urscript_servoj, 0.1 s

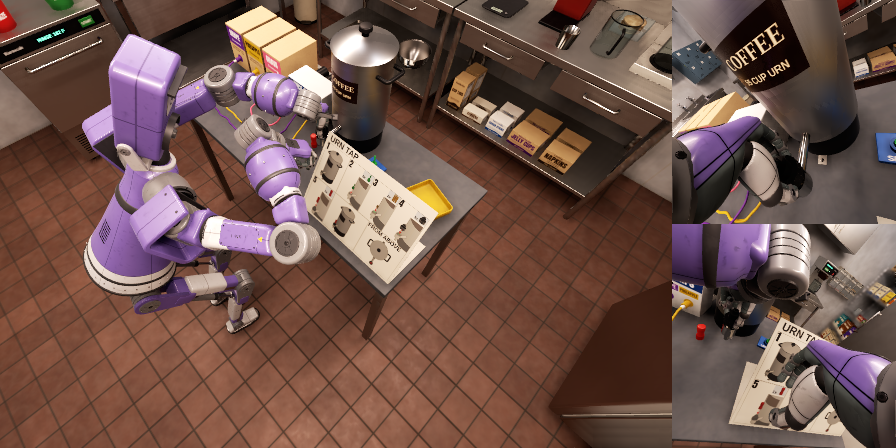R joints 139 57 -75 134 80 -103 84, 430 -179 1077, 0 0 -100, 98 -21 0, 38, tips 15 20 124, 24 73 125, 7 73 125, -10 41 66. L joints 131 -1 -90 64 63 -104 103, 617 -34 1005, 0 -1 -100, -73 -68 0, 36, tips 14 -20 124, 24 -71 125, 6 -71 125, -11 -42 56. Torso joints 361. Base. Camera 125 -767 1872, 30 40 -87, 80 -60 0
servoj([2.4240, 1.0007, -1.3074, 2.3390, 1.4020, -1.8062, 1.4684]) # right
rq_move(154) # right
set_thumb([0.015, 0.020, 0.124]) # right
set_index([0.024, 0.073, 0.125]) # right
set_middle([0.007, 0.073, 0.125]) # right
set_ring([-0.010, 0.041, 0.066]) # right
servoj([2.2832, -0.0240, -1.5693, 1.1166, 1.0921, -1.8164, 1.7977]) # left
rq_move(160) # left
set_thumb([0.014, -0.020, 0.124]) # left
set_index([0.024, -0.071, 0.125]) # left
set_middle([0.006, -0.071, 0.125]) # left
set_ring([-0.011, -0.042, 0.056]) # left
set_torso([0.361])
set_base([0.000, 0.000, 0.0000])

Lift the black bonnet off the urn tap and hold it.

rq_move(153) # right
set_index([0.024, 0.074, 0.125]) # right
servoj([2.2702, -0.2179, -1.5607, 0.7477, 1.0948, -1.9629, 1.9586]) # left
rq_move(198) # left
set_thumb([0.016, -0.042, 0.119]) # left
set_index([0.022, -0.058, 0.122]) # left
set_middle([0.006, -0.059, 0.121]) # left
set_ring([-0.011, -0.042, 0.057]) # left
set_base([0.000, 0.000, -0.0001])
